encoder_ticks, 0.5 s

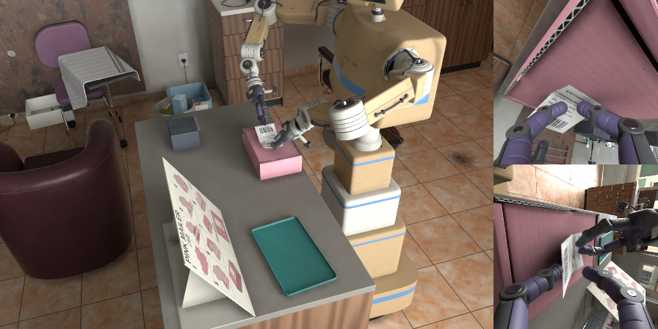R joints 95 36 -125 100 -5 24 71, 396 -54 1003, -2 83 -55, -1 55 83, 23, tips 0 -24 148, 0 16 146. L joints 89 30 -114 119 -24 -28 30, 386 31 967, 35 -60 -72, 70 68 -23, 11, tips 0 9 143, 0 -18 146. Torso joints 567. Base. Camera 779 1359 1924, -17 -78 -61, -97 25 -5
3133,2463,622,3182,1989,2316,2858,23,0,-24,148,0,16,146,3065,2392,749,3402,1775,1734,2388,11,0,9,143,0,-18,146,567,0,0,2048

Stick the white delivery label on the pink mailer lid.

3212,2593,663,3215,1873,2416,2830,13,0,-13,144,0,15,146,3049,2392,737,3384,1773,1745,2379,46,0,44,150,0,-18,147,568,0,0,2048
